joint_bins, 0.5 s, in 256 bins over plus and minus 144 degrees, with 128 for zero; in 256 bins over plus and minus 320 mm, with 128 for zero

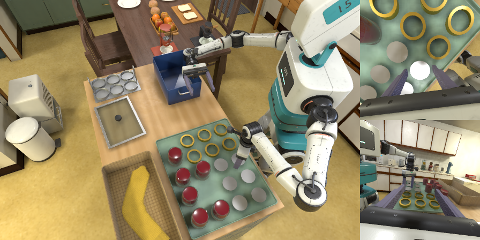R joints 68 29 -74 58 -23 82 -95, 501 -12 184, -33 94 -9, 94 33 0, 104. L joints 77 74 -90 137 -101 85 46, 302 275 28, 0 0 -100, -31 -95 0, 84. Torso joints 388. Base. Camera 553 795 1068, 4 -57 -82, -100 -8 0

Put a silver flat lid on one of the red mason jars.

128 128 128 128 128 128 128 207 128 128 128 128 128 128 128 121 128 128 128 128
